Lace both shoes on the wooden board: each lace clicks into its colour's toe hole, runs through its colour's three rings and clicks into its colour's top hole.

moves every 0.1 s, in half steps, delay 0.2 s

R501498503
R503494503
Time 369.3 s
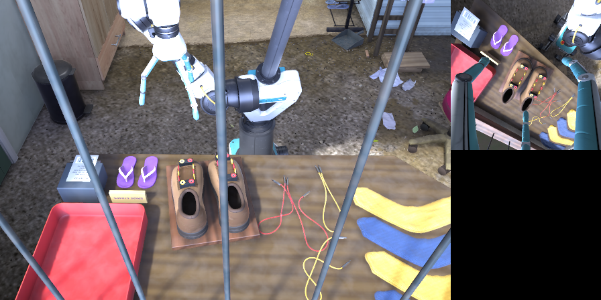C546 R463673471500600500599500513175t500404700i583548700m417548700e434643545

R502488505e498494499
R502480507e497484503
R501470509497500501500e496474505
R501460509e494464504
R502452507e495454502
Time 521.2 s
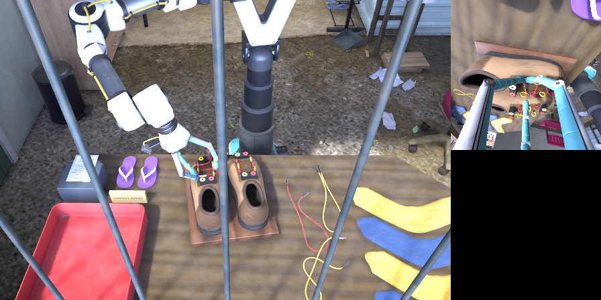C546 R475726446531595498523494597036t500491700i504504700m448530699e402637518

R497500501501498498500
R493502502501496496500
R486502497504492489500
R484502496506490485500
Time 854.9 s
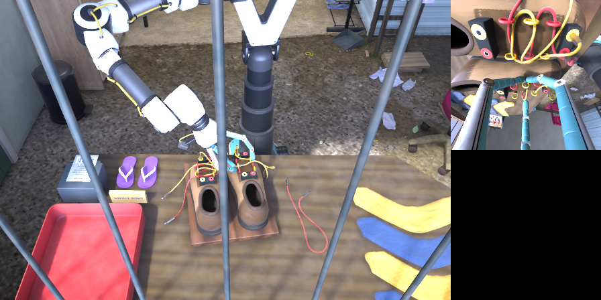C546 R503729456546589499528487595038t500492699i506504699m448530700e406636512

hold
hold
hold
hold
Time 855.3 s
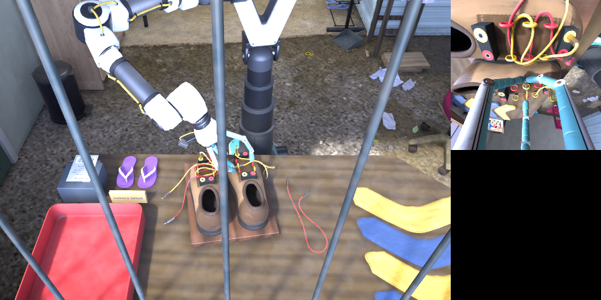C546 R503729456542591498530488595038t500492699i506504699m448530700e407634511

Rt500493500i507504500
hold
hold
hold
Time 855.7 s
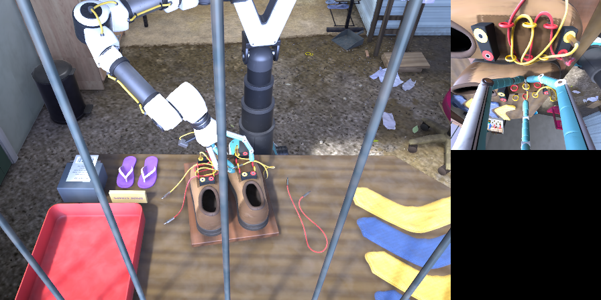C546 R503729456542591498530488595045t500486699i511507699m448530700e407634511

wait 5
R504496501500480496500
R505498498501464492500
R505498498503466493500
R505498498502480494500
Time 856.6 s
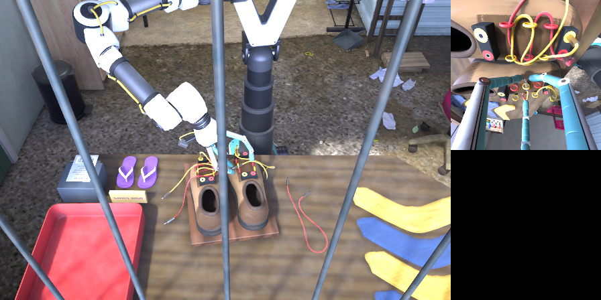C546 R503729456543590500525488596047t500485699i513508699m448530700e407635510

hold
Rt500499501
Rt500498502
hold
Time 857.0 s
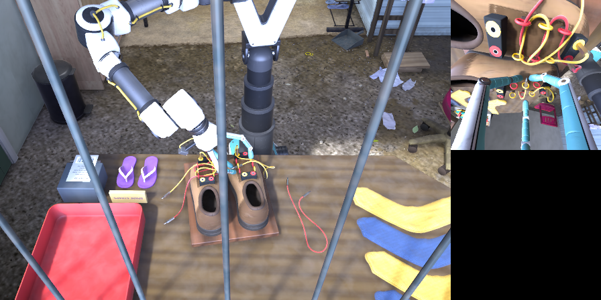C546 R503729456546589507513486598047t500485699i513508699m448530700e408637509

Rt500508501i493496500
Rt500510500
Rt500512499
Rt500510498i497498500
